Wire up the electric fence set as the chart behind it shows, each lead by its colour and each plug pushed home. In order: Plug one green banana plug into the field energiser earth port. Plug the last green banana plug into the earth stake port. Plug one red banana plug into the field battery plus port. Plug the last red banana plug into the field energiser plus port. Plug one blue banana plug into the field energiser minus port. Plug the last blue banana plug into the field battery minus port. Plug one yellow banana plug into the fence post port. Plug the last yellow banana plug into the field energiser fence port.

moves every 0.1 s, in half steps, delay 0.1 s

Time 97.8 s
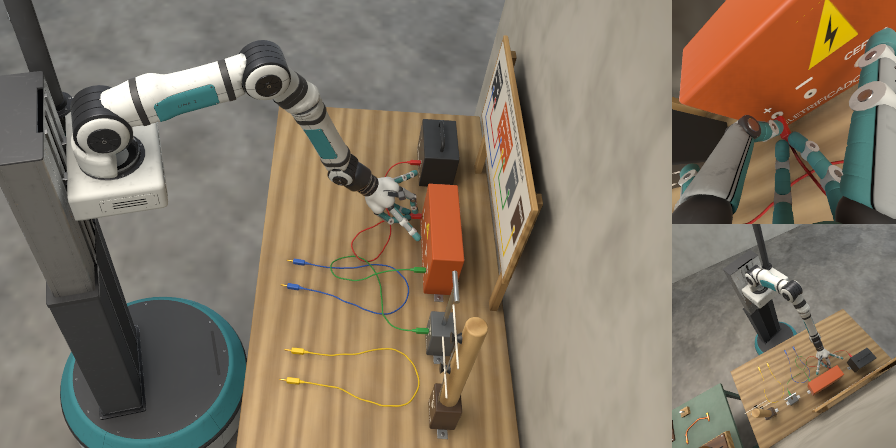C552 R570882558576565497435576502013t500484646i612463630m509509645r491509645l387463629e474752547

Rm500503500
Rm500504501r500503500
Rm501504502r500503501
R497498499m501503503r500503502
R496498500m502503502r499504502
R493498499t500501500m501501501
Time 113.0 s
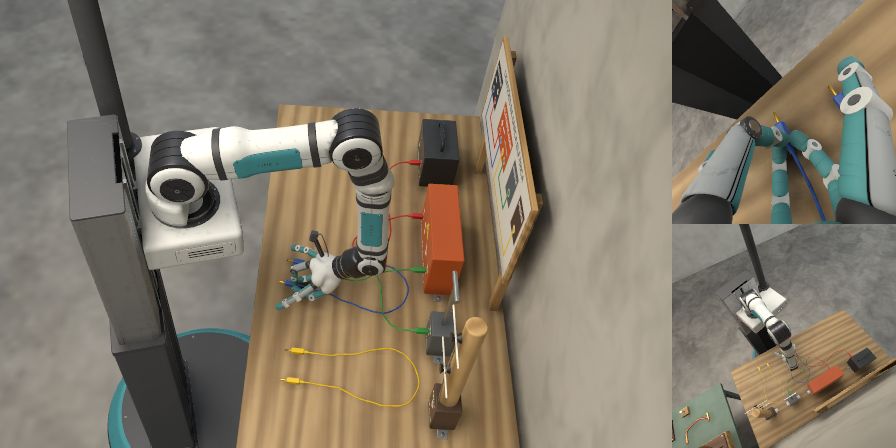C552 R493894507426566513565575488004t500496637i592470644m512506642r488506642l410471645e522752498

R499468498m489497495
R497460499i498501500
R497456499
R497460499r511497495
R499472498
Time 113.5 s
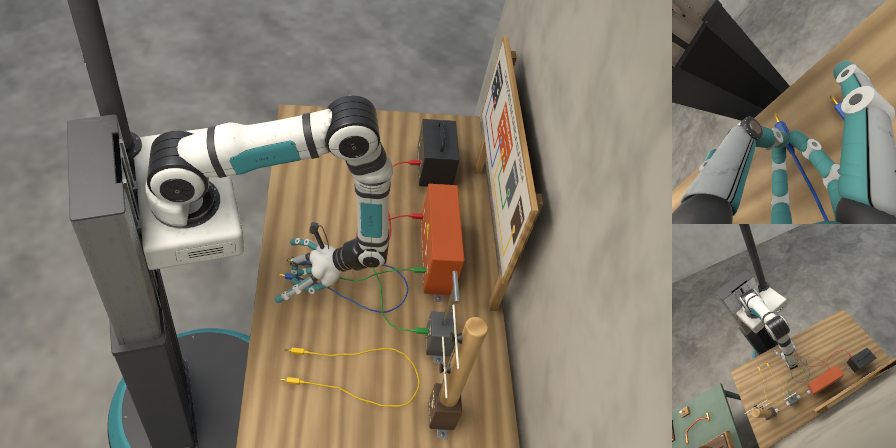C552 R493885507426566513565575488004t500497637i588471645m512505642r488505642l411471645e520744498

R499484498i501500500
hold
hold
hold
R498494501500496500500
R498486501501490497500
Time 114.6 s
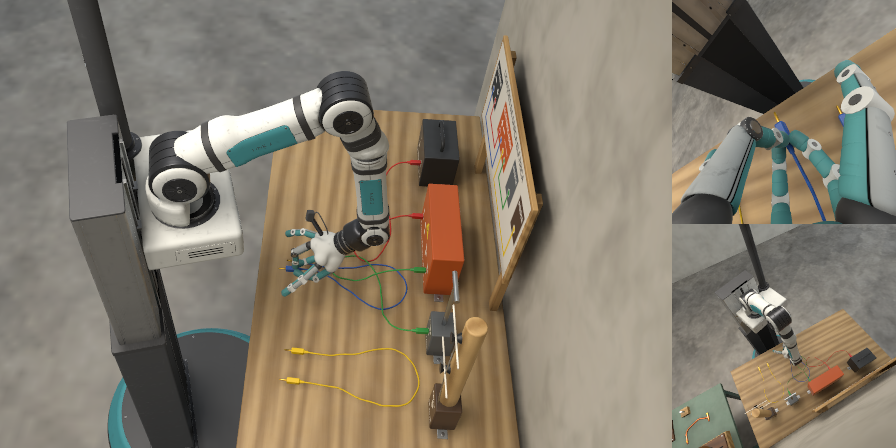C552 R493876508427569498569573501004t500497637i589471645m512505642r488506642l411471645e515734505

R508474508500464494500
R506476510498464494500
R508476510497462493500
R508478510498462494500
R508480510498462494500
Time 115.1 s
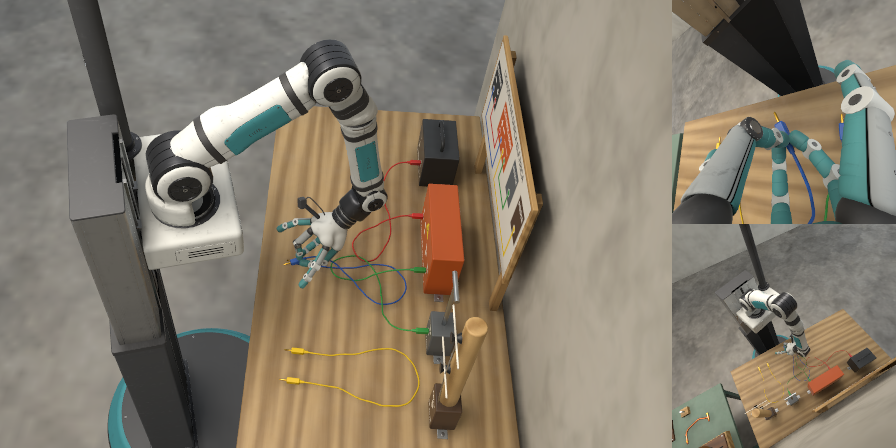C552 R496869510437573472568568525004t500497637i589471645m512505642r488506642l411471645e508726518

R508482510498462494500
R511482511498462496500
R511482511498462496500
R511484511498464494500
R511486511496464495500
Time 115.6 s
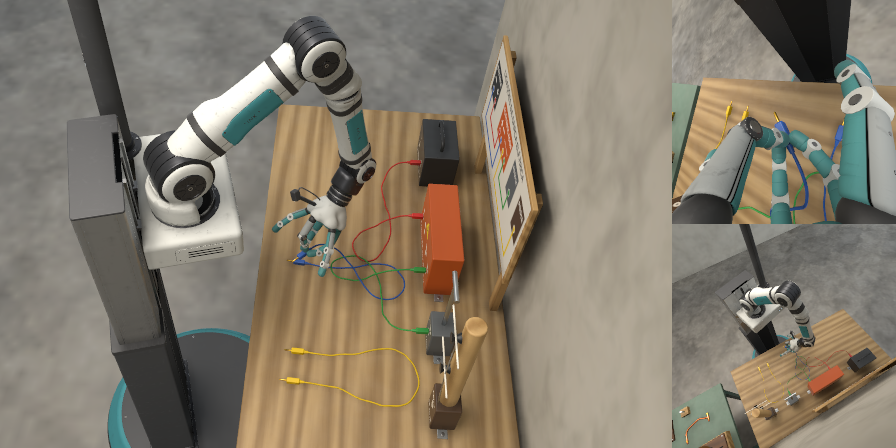C552 R500864513454575451558566547004t500497637i589471645m512505642r488506642l411471645e500721528

R511486511497462497500
R512486512497462497500
R512488512497462497500r512497495
R511488511497462497500
R513488510495462498500
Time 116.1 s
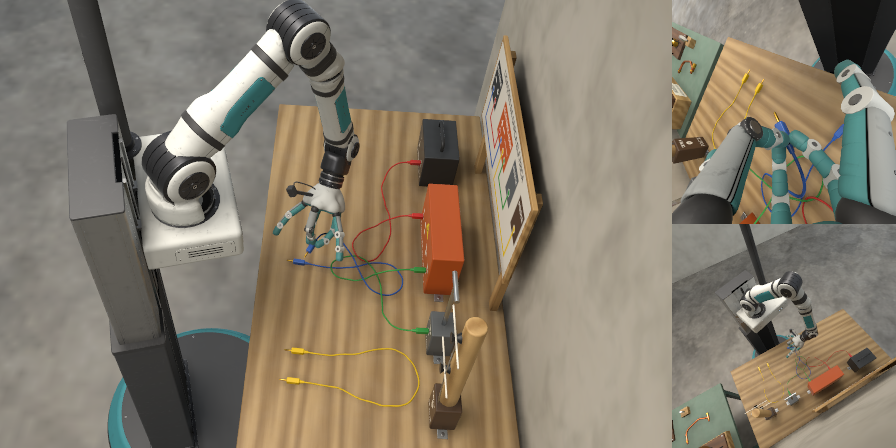C552 R504861516477574437541566563004t500497637i589471645m512505642r488506642l411471645e492718536

R514490512495462498500
R514492514495462498500
R516492513496462500500
R515492511496464500500
R516494513495464498500
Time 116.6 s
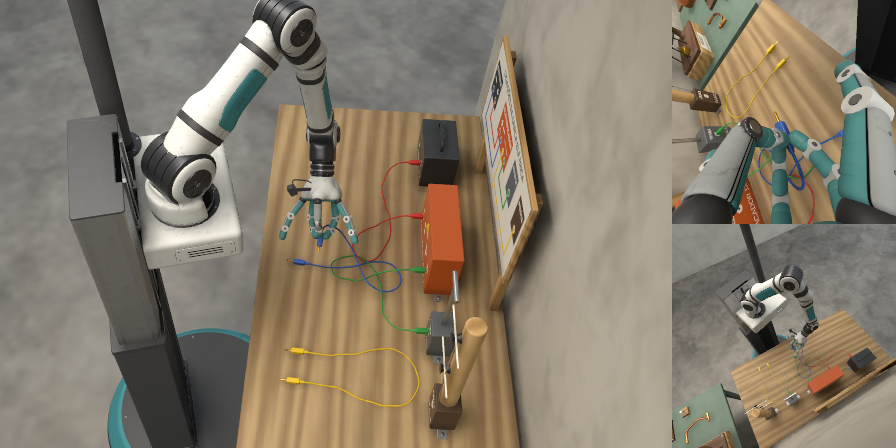C552 R509859520502571430517569570004t500497637i589471645m512505642r488505642l411471645e486717542

R516494513495462498500
R516496513496462500500
R519496514494462500500
R521498513494462500500
R521498515494462500500
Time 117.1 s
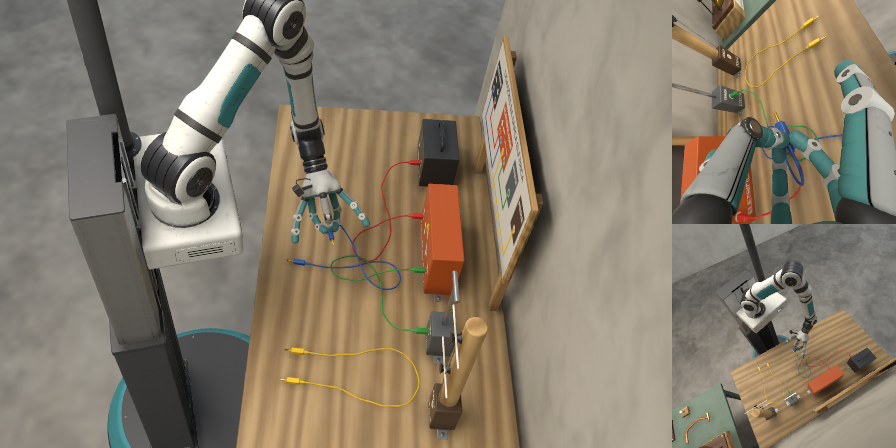C552 R515857524527567431493573568004t500497637i589471645m512505642r488505642l411471645e481717547

R521500515494464500500
R521502515494464500500
R524504516494462502500
R526504515494462502500r512497494
R528506514494464502500
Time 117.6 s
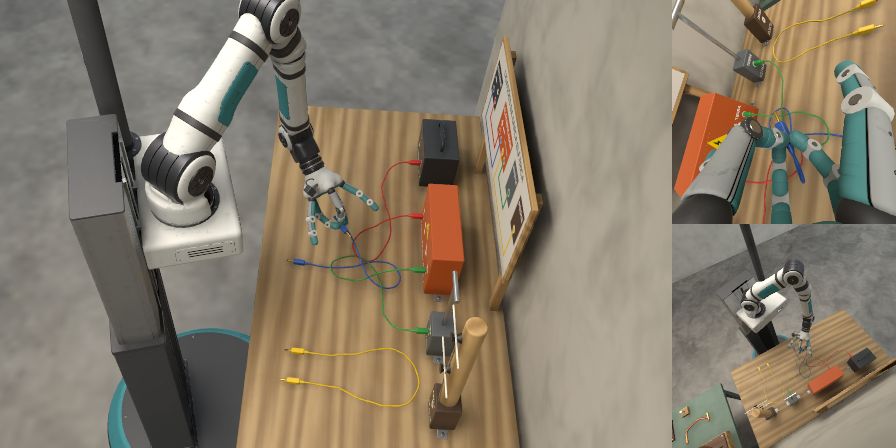C552 R522858529549564441469576557004t500497637i589471645m512505642r488505642l411471645e479718550

R530508516494464502500
R532510519496464502500r512498494
R532512519496466502500
R533516517496466502500
R535518516497466503500
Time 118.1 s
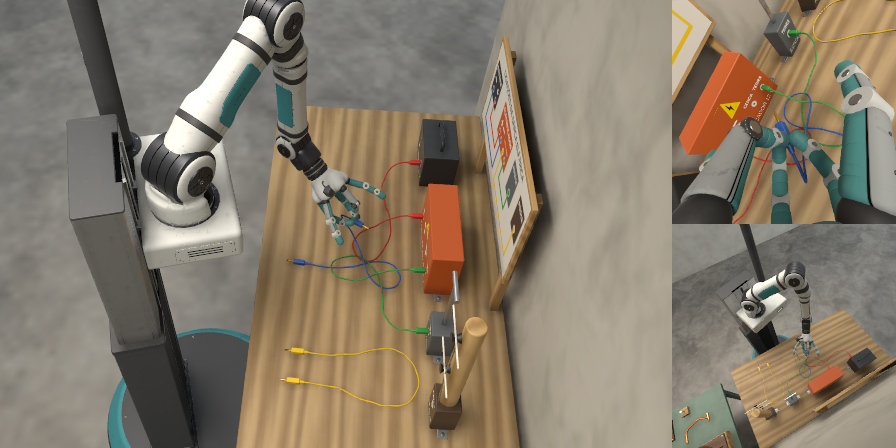C552 R531861535565563457451578539004t500497637i589471645m512505642r488506642l411471645e481721550

R537520517497468503500
R537522517499470503500
R539524516499472503500
R541528515499472503500
R545532514501472502500
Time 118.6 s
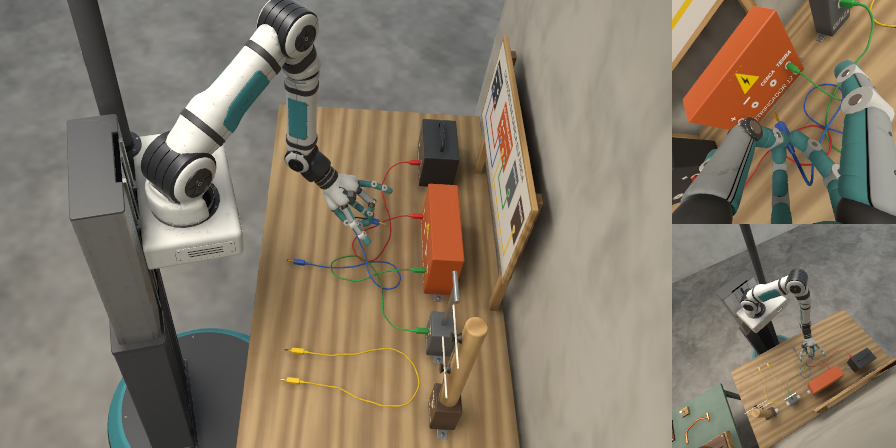C552 R542867541573564475439577520004t500497637i589471645m512505642r488506642l411471645e488726548

R547536513501474502500
R550538512500476500500
R551542509502478499500
R547540504502482499500
R539532499502486499500m488497495
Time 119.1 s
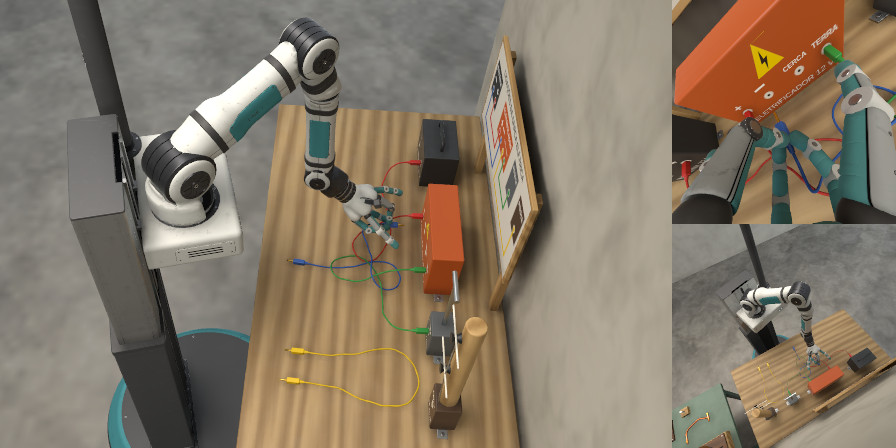C552 R556878546576565492436576505004t500497637i589471645m512505642r488506642l411471645e499736544

R525520498m488497494r512498495
R512510497
R504502498502498499500
hold
hold
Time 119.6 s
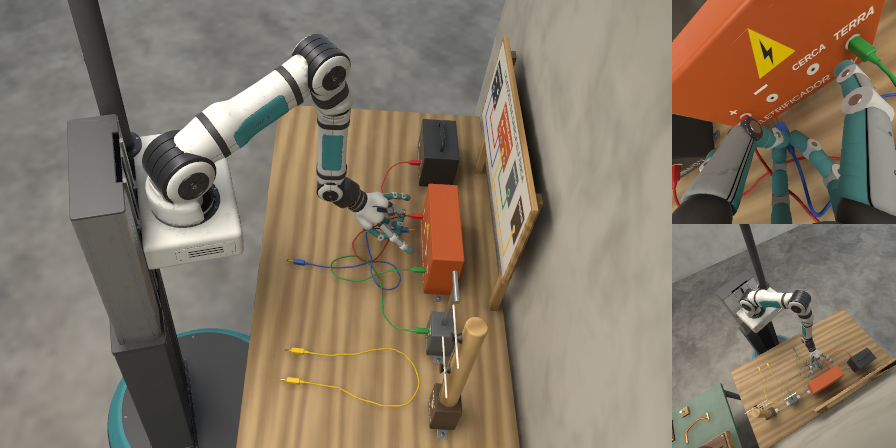C552 R562884546576564498436576502004t500497637i589471645m512505642r488506642l411471645e504742541

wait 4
R498496496
hold
hold
hold
R505498496
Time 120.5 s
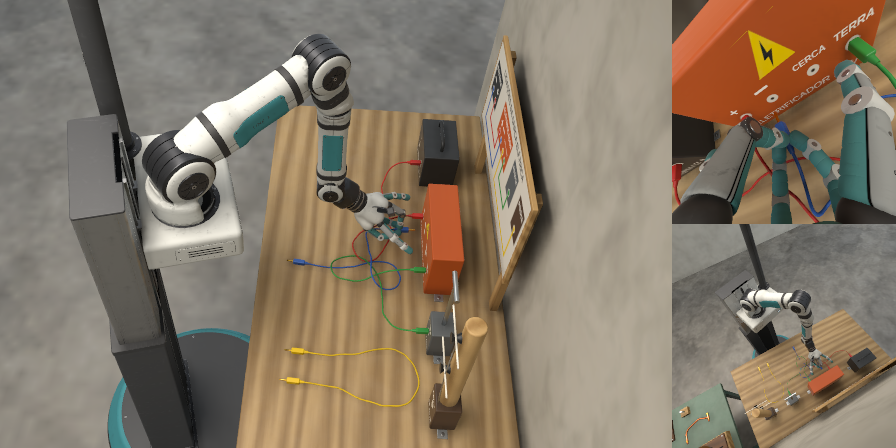C552 R562883546576564498436576502004t500497637i589471645m512505642r488506642l411471645e504742540

R508498494501500502500
R514496492
R520494490500502504500
R520494492
R519496494501500502500
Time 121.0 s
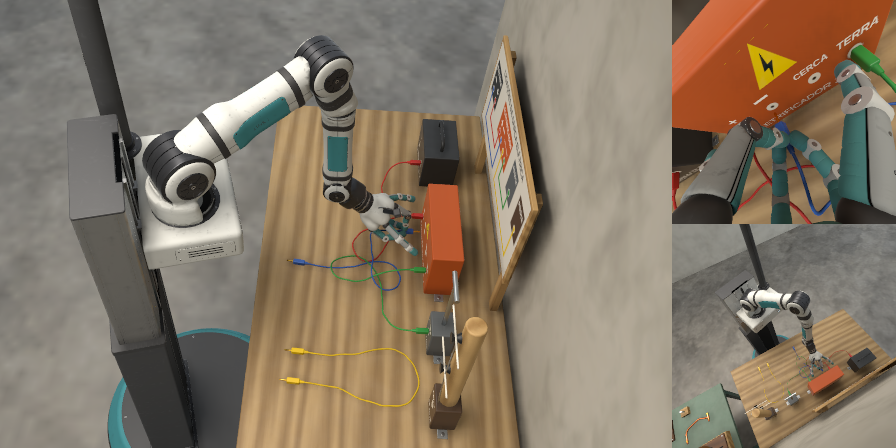C552 R566883545575566497434575502004t500497637i589471645m512505642r488506642l411471645e505741538

R515498494
R511498495
R512496497500502500500
R514496498
R510500498m490497495r510496495
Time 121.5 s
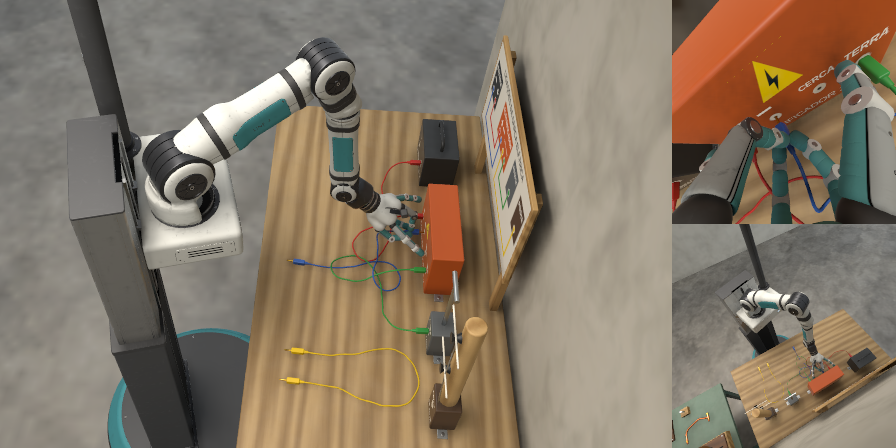C552 R570883544574567497433574503004t500497637i589471645m512505641r488506642l411471645e507741536

hold
hold
R506496498501502491500
R506498498501502482500
R506498500500500485500
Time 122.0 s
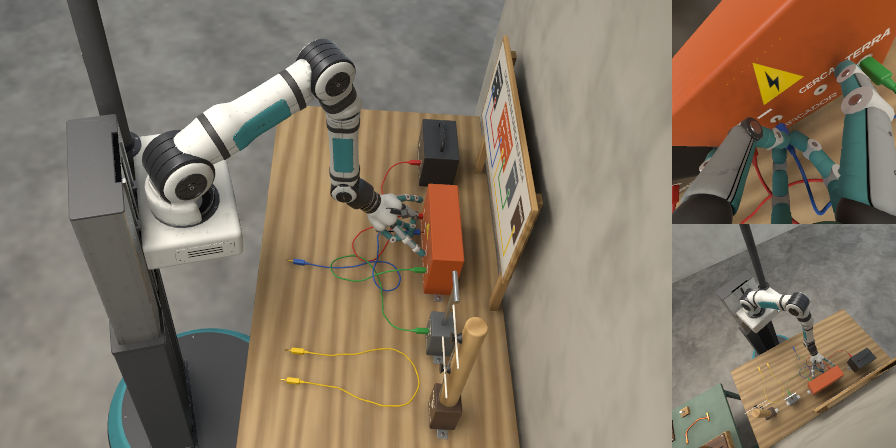C552 R570883544576565497436576503004t500497637i589471645m512505641r488506642l411471645e507741536

hold
Rm490497496
hold
hold
R501496497t500499500m490498496r510497495
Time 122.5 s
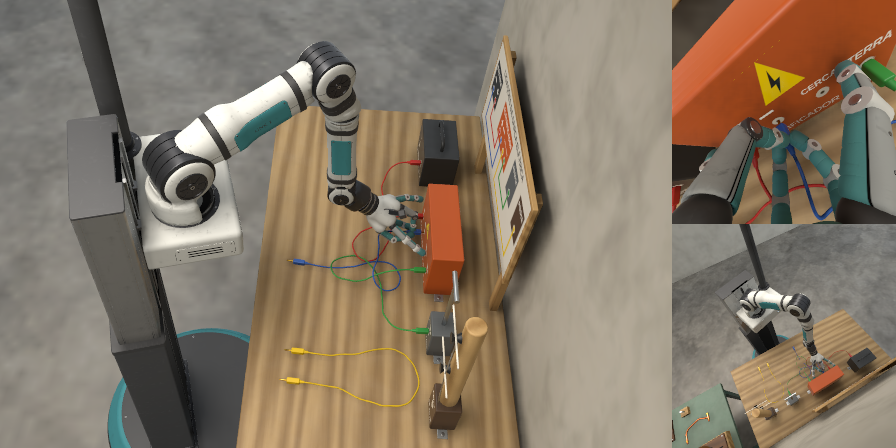C552 R571883544579561497439579503004t500497637i589471645m512505642r488506642l411471645e507744537

R498494496501500502500t500499501m491498497r509497496
R493490499500500504500t500495503i506498497m494501498r507500498l494498497
R488488498500500504500t500488507i516495491m498506502r503506502l487496492
R483492496500498504500t500484508i518494489m500510504r500509504l480494486
R480496498t500490506i517494487r501507503l482494486
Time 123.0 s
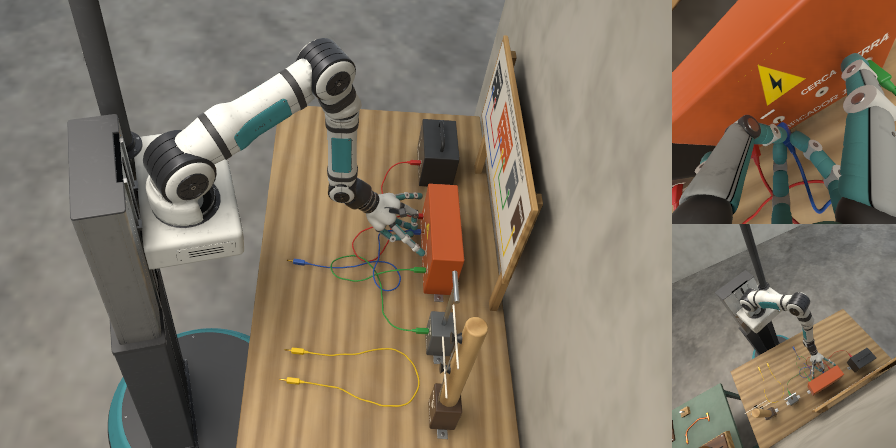C552 R570882544577563497437577502013t500489642i599468640m513509644r487510644l403468641e506742537

R484498498501500502500t500500501i509497493m497502501r504501500l489497492
R488502498t500509496i499500500m495495497r506494496l500500501
Rt500514492i494502505m492490493r508490493l506502505
Rt500497502i502499498m501502501r499502501l498499498
Rt500496502i503499498m500501501r500501501l498499498
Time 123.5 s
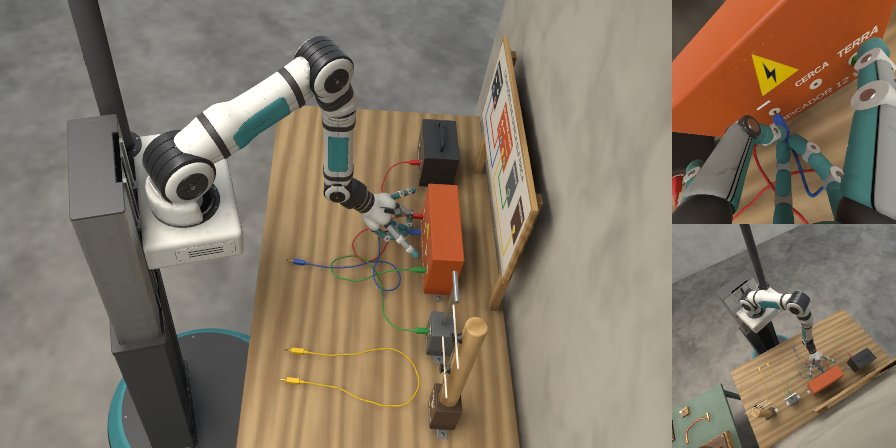C552 R566882544576564497436576502006t500493640i606466635m508509643r492509643l393465634e506741538

Rt500500501i498501502m497498499r503499499l502501501
Rt500510494i494502505m494492495r506492495l506502505
Rt500510494i494502505r506492495l506502505
Rt500506496i494502505m494494495l506502505
Rt500502499i494502504m494496496l506502504
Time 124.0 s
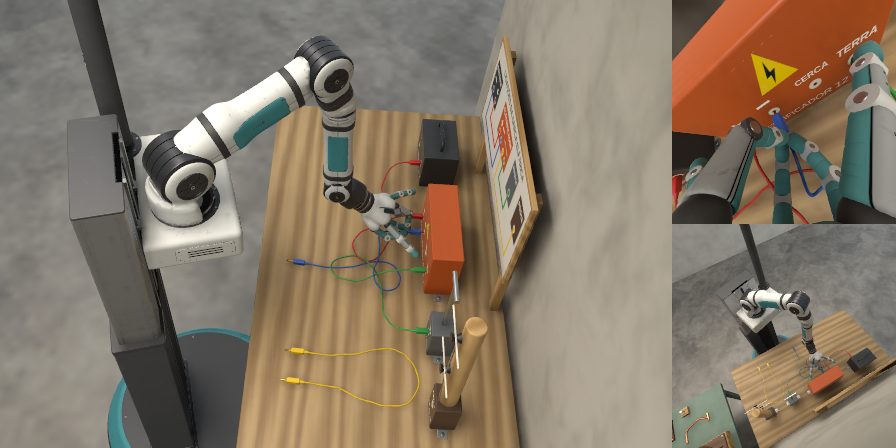C552 R566882544576565497436576502002t500496639i605466636m508507643r491507643l395466636e506741538

Rm494496497l506502504
Ri497501502l506502504
Ri495501503l506502504
Rt500502499r507495496
hold
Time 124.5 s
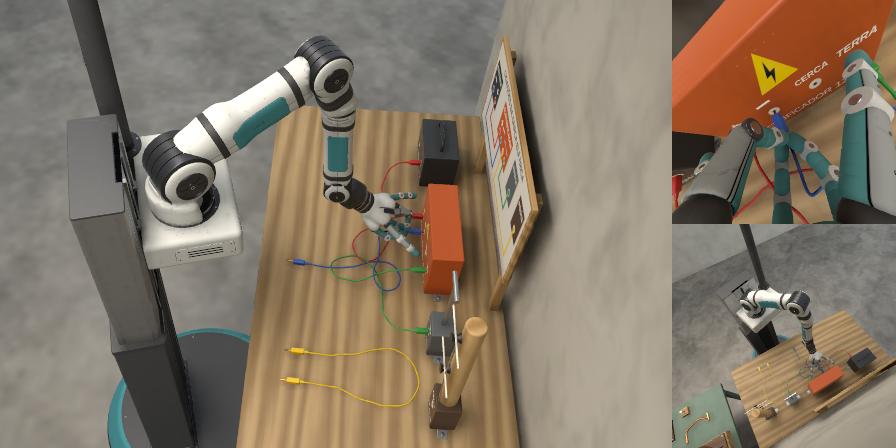C552 R566882544576565497435576502001t500496639i597468641m508507643r491507643l405469643e506741538

Ri498501501m494496496
Ri498501501
Rt500502499
Ri498501501
hold
Rt500503499i498501501
hold
Ri498500501
Rm493495496
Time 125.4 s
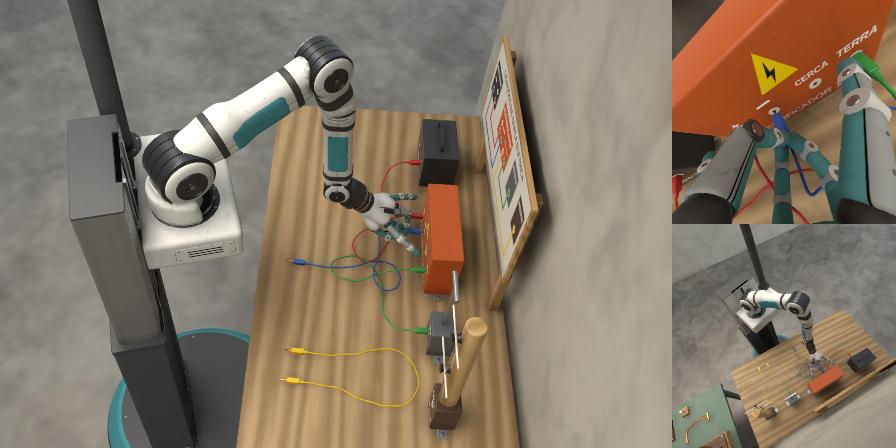C552 R566882544576565497435576502000t500497640i591470645m508506643r491507643l406470644e506741538

Ri499500500
Rr508494495
Rt500503498i499501500
hold
Rr508494495
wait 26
R507498497
R512496497
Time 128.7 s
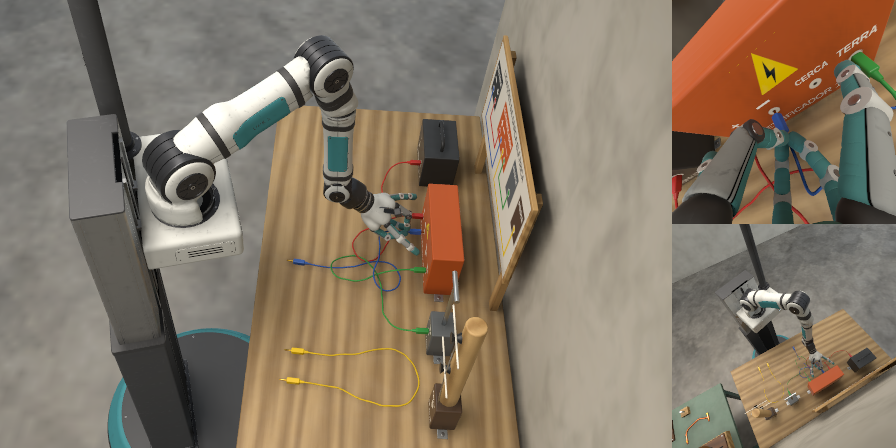C552 R566882544576565497435576502000t500497640i589471645m508506643r492507644l406470644e506741538

R516494498
R521490498
R521488498
R523488497m492494495
R524488496t500499501i501499500m494496497r507494496l499500499
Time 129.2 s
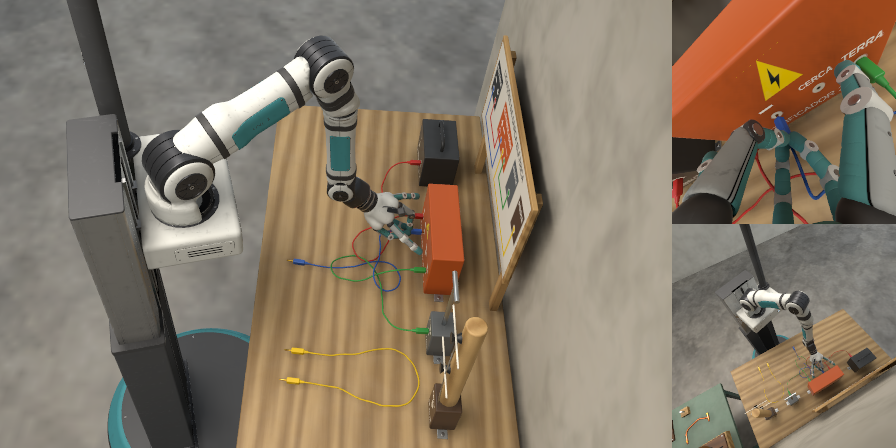C552 R568881544576565497435576502002t500497639i589471645m509507644r491510645l406470644e506740536

R529486497t500495504i504499498m497499499r505496498l498499498
R533486497t500493505i507497496m498499499r504497498l496499497
R534488499i509497495r504494497l494498496
R525494498i509497495l494498496
R513502499i507498496l494498496
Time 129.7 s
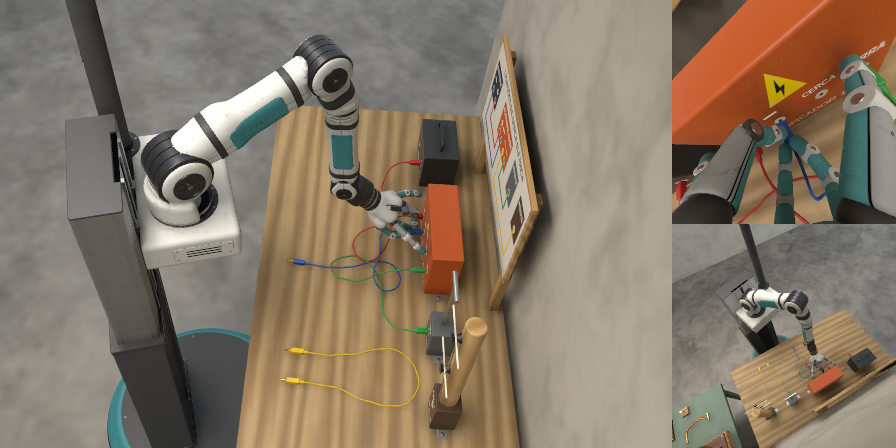C552 R570879544575566497434575502014t500492644i596469642m507514646r489518648l403469641e506738535

R502506499i505499497
R497508499i503499498l497499498
R495506498t500498500i504499497m499498499r504494497l496499497
R493504499t500495502i507498494m501502501r502498499l493498494
Rt500491502i509497492m504506502r499503500l491497493
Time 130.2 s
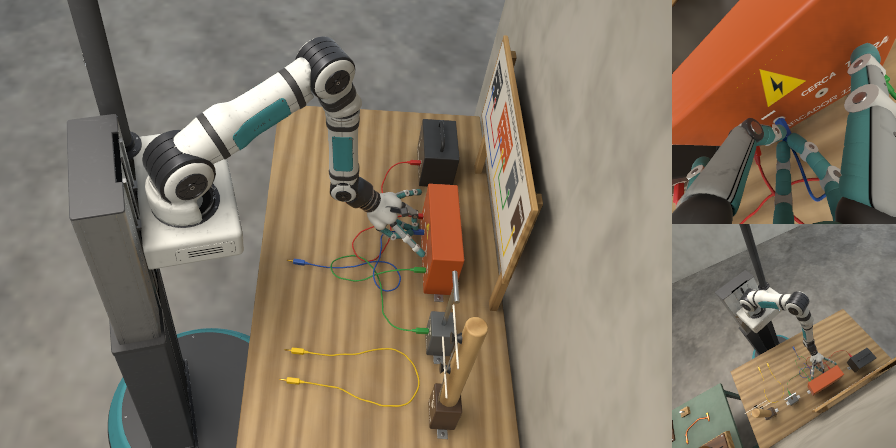C552 R570881544576565497435576502009t500490644i604466637m507509644r490512647l397466637e506740536

R495500498t500492502m504507502r499504500
Rr499505501l496499497
R495498498m501502501r499504501
R497498497r500503500
Rr500502500
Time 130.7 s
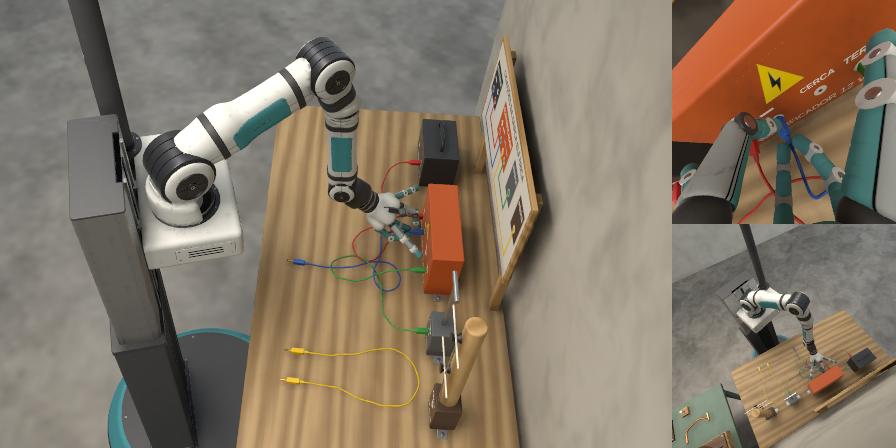C552 R569882544576564497436576502022t500481647i612464629m511515646r488515647l387464629e506741537

R497498497t500498500m501501500r499501500
R488492498t500495500m503504500r497503500
R474484500499502503500t500492500m505507500r496506500
R449474497497506503500t500493500r496505500
R429466495497510503500
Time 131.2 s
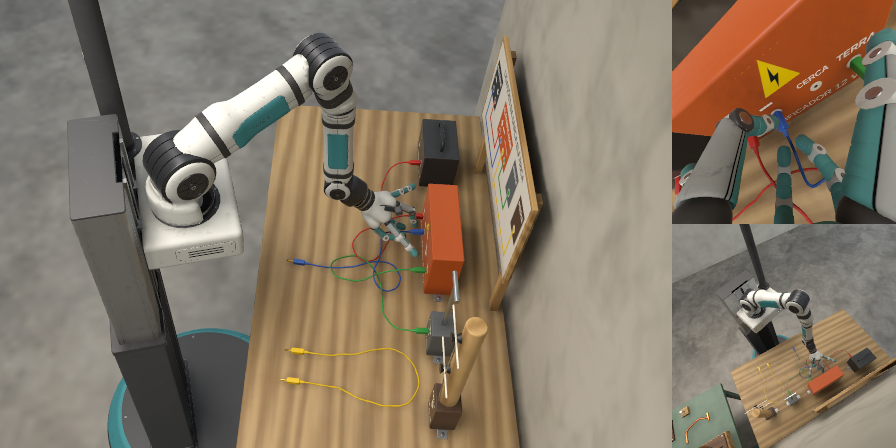C552 R565880544576565496435576503034t500475647i612464629m515520647r486520647l387464629e505739537

R417464493498514505500
R416466491497518503500
R421472487496520502500
R429476486498522501500
R437480485497524499500
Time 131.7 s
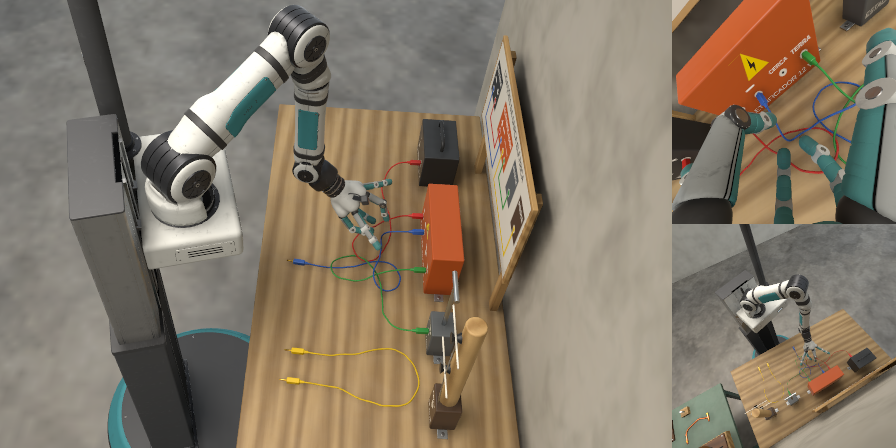C552 R544871542572567483434574510040t500472647i613464629m516522647r484522647l387464629e493728545

R444486484497526497500
R449488487498526496500
R453490487498528496500
R457492485500530496500
R462494486500530496500
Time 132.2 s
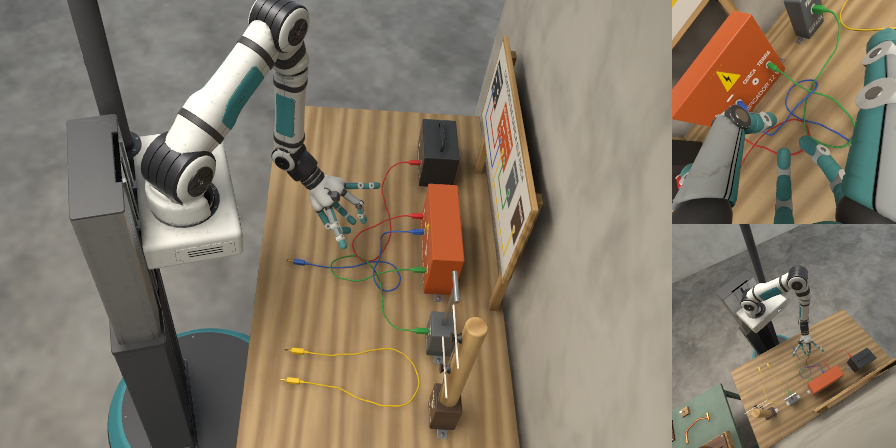C552 R529868538568564465441576525040t500472647i613464629m516522647r484522647l387464629e483726553

R465494484502530495500
R468496485502532495500
R471498488502534495500
R473498487504536494500
R478498488506536493500
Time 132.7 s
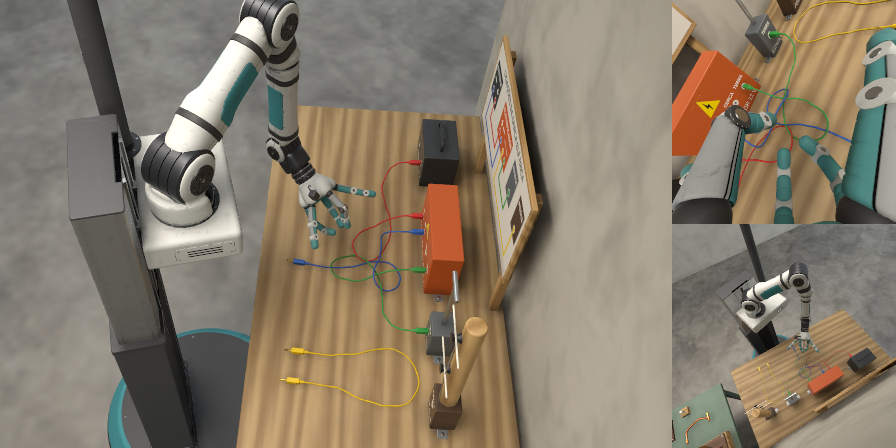C552 R520867534558562447455578543040t500472647i613464629m516522647r484522647l387464629e478727557

R480498489506536493500
R482500488504538494500
R483500490505538496500
R485502491507538497500
R487502490507538495500
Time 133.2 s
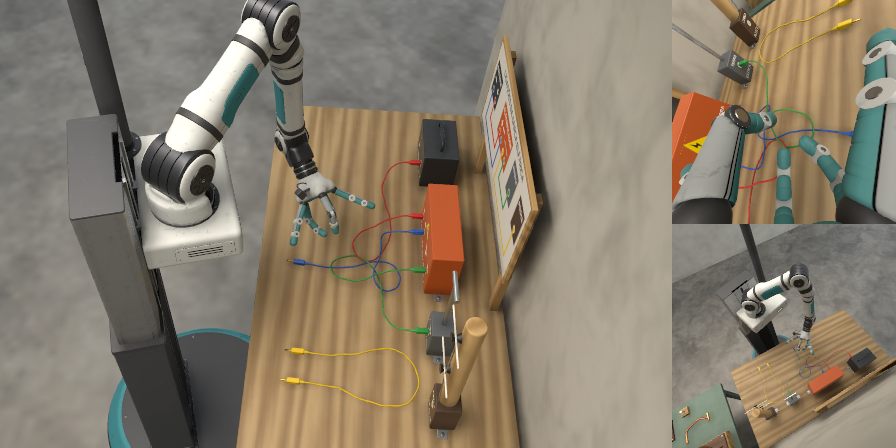C552 R515867531540562433478578559040t500472647i613464629m516522647r484522647l387464629e479728557

R489502489507536495500
R489500489507536497500
R492500490507538497500
R492502492507538497500
R494504492507536497500
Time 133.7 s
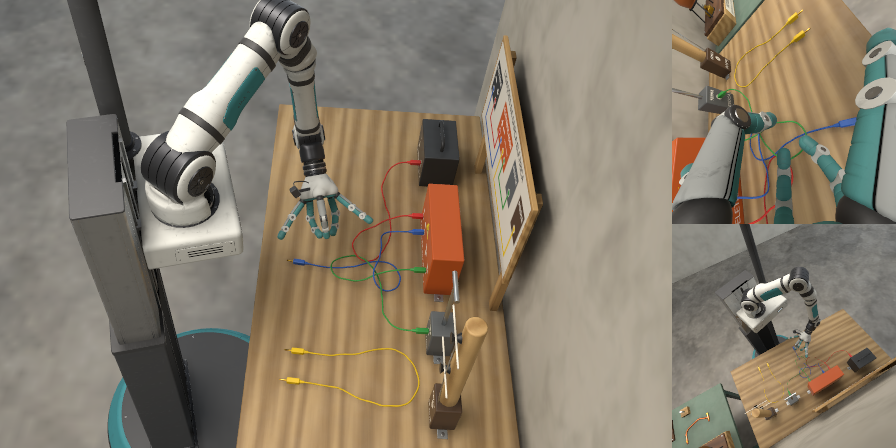C552 R512868529518566427504574567040t500472647i613464629m516522647r484522647l387464629e483728554

R494502492506536500500
R494502492506538500500
R494504492506538500500
R494504492506538500500
R494504492506536500500
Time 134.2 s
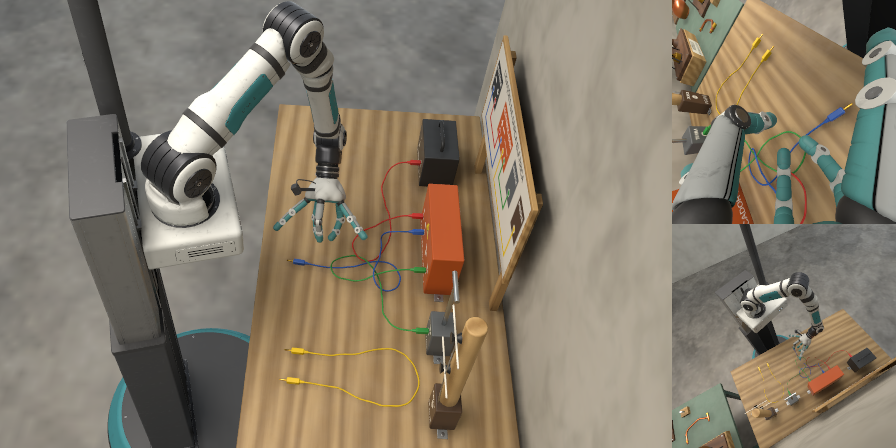C552 R510870527493570429528570566040t500472647i613464629m516522647r484522647l387464629e490729549

R495504493506536500500
R497504493506538500500
R497506493506538500500
R496506491505538502500
R497506493505538502500
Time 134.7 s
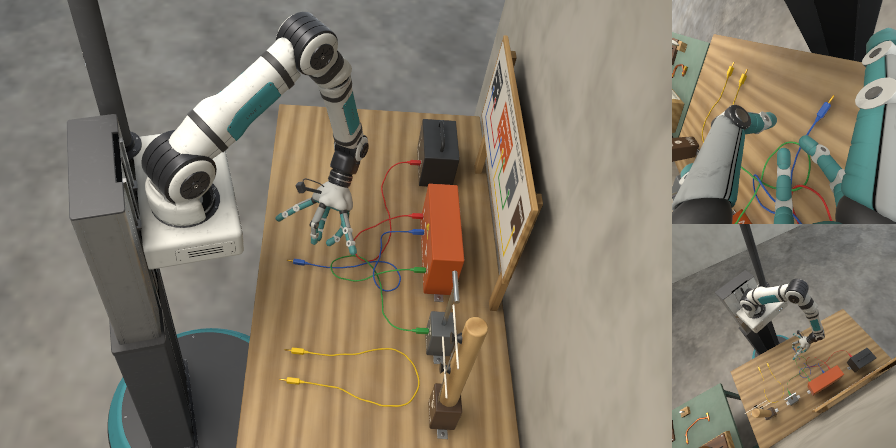C552 R508871526470574440550566556040t500472647i613464629m516522647r484522647l387464629e497730542

R497508493505538502500
R497508493505536502500
R497508493505536502500
R497508493506538504500
R497510493504538505500
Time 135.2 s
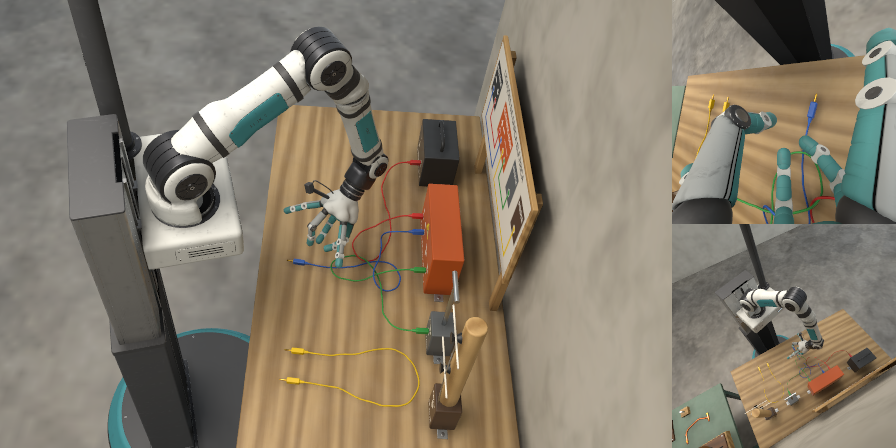C552 R507874525449575458565565538040t500472647i613464629m516522647r484522647l387464629e504732533

R498512494504538505500
R496512495504536505500
R495512493504536505500
R493514494505538507500
R494516496505538507500
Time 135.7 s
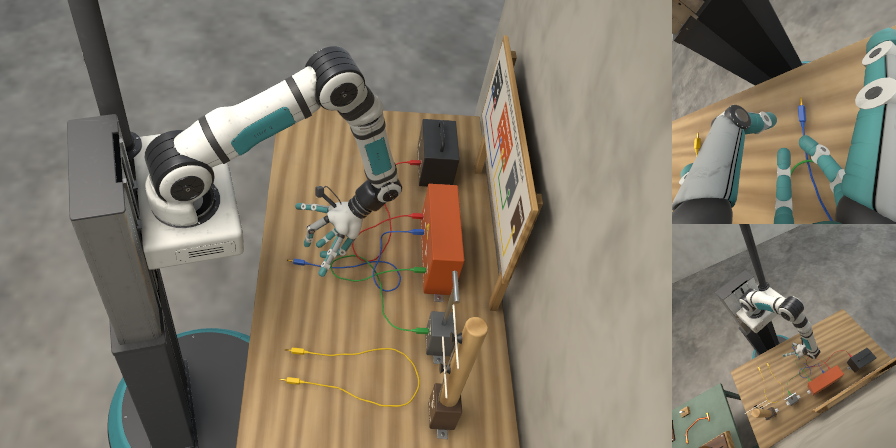C552 R506877525435573481572568515040t500472647i613464629m516522647r484522647l387464629e511736524

R494520496503536507500
R492522497504536509500
R490524496504534509500
R490522496503528507500
R490520498502520506500
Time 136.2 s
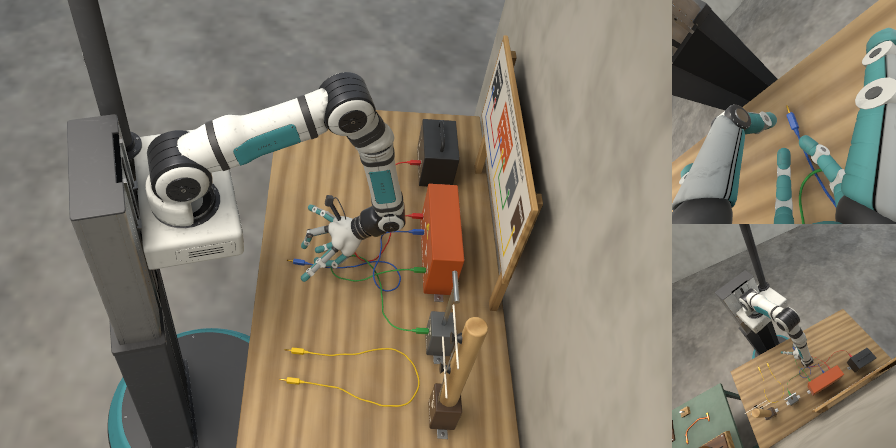C552 R504883525427568506567574494040t500472647i613464629m516522647r484522647l387464629e517744514

R491514499502512504500
R493506499501506502500
R497500499500504500500
hold
hold
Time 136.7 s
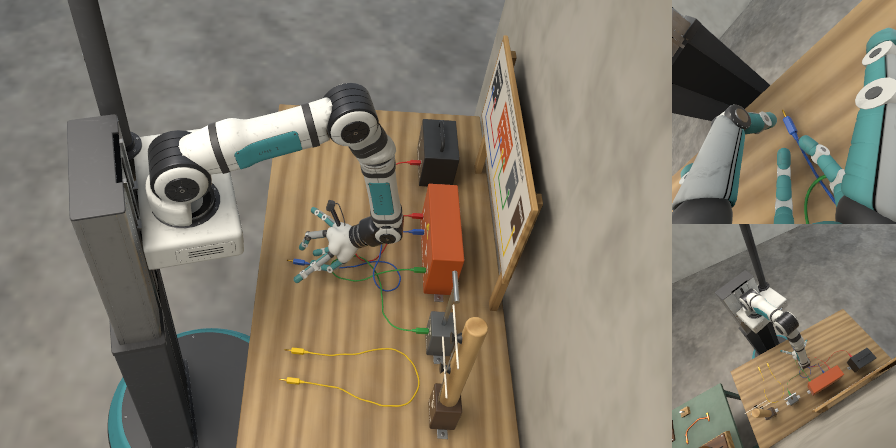C552 R503886526426566513565575488040t500472647i613464629m516522647r484522647l387464629e519748511

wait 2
R493504499
R485512500
R475518502
R471522503t500501500
R474524504
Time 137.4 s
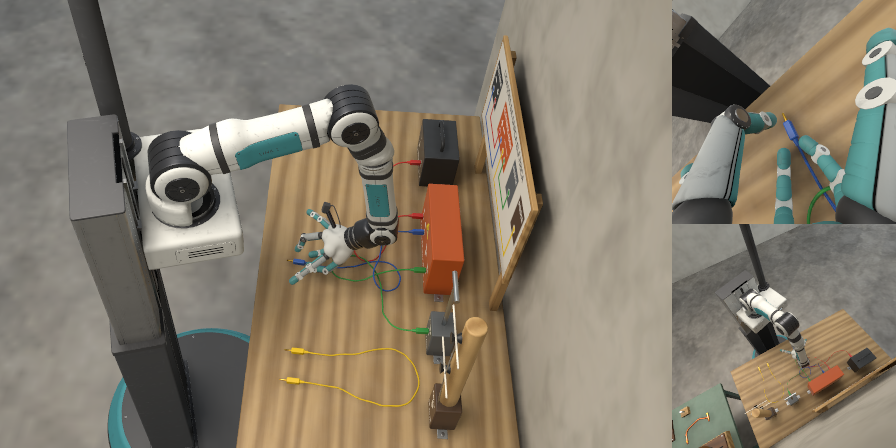C552 R499889526426566513565575489040t500472647i613464629m516522647r484522647l387464629e519749511

R479522502t500502500m498498500r501498500
R489516500t500503499m498497499r502498499
R497510499t500509496i497501503m495493496r505493496l502500502
R501504497500502500500t500502499i500499500m499498499r501499499l500499500
R499502498t500506498i497501503m496496498r504496498l502500501
